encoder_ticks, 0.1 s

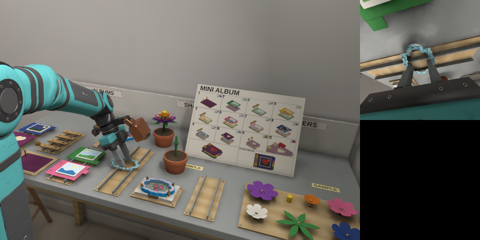R joints -1 -4 120 -26 71 113, 557 -87 29, -9 -42 -90, 98 -21 0, 36. Camera -315 -360 595, 91 8 -40, 11 -99 5
2040,2002,3419,1750,2860,3332,36

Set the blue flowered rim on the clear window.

2041,1996,3409,1753,2874,3324,37
